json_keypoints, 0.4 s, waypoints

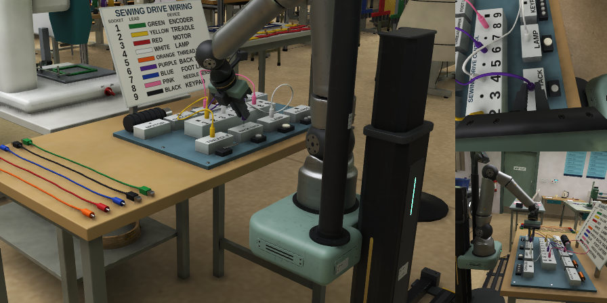R 364 -54 86, -1 -58 -82, -100 1 1, 13. Base. Camera -645 1133 539, 63 -70 -34, -74 -67 1
{"arm": {"points": [365.8, 14.9, 183.5, 380.4, -54.5, 85.3, 347.8, -54.3, 85.8]}, "base": [0.0, 0.0, 0.000]}

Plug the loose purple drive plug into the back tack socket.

{"arm": {"points": [366.4, 13.9, 168.7, 374.9, -54.7, 70.1, 354.9, -54.6, 70.3]}, "base": [0.0, 0.2, 0.000]}
